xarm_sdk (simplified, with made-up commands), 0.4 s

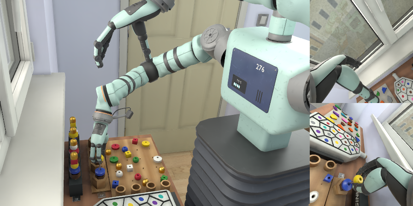R 485 -147 122, 0 0 -100, 59 80 0, 18, tips 13 23 104, 20 54 105, 5 54 105. L 482 83 530, 0 0 -100, -100 0 0, 81, tips 13 10 103, 18 -89 104, 3 -90 105. Base. Camera 637 590 705, -36 -82 -45, -93 37 8
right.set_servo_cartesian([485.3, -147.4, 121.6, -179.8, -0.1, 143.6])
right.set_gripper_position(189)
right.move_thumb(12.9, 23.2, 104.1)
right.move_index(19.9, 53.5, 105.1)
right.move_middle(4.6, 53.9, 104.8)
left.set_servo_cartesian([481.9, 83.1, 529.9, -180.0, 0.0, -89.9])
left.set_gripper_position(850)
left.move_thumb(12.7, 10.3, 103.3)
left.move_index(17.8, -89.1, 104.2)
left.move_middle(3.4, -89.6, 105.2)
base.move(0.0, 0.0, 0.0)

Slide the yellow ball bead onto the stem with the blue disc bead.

right.set_servo_cartesian([485.3, -147.8, 92.5, -179.7, -0.1, 143.6])
right.set_gripper_position(33)
right.move_thumb(13.7, 32.8, 101.6)
right.move_index(19.1, 48.2, 104.2)
right.move_middle(4.6, 49.6, 103.2)
left.set_servo_cartesian([481.8, 83.3, 529.9, -180.0, 0.1, -89.9])
base.move(-0.1, 0.0, 0.0)
